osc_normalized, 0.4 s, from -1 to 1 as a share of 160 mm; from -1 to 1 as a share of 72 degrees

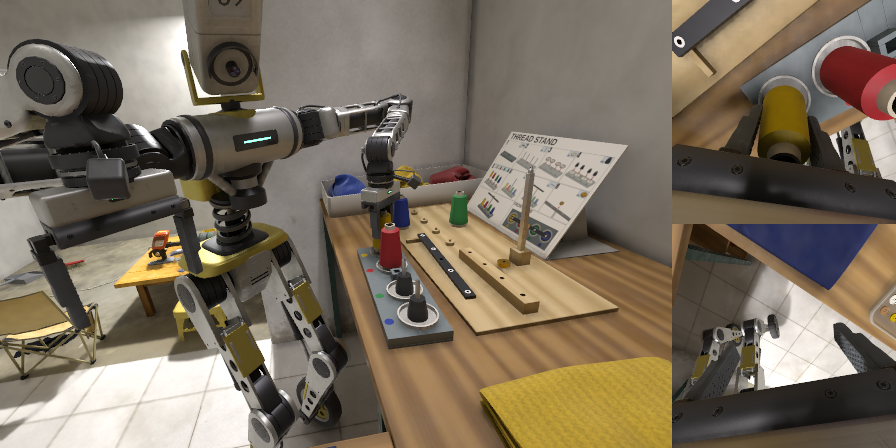R 310 -347 1038, 0 0 -100, 0 -100 0, 110. L 285 216 889, -1 0 -100, -3 -100 0, 49. Base. Camera 681 -445 1208, -60 72 -35, 79 61 -9

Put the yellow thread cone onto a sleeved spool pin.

[0.000, 0.000, 0.000, 0.000, 0.000, 0.000, -1.00, 0.001, 0.000, -0.038, 0.000, 0.000, 0.000, 0.28, 0.000, 0.000, 0.000]
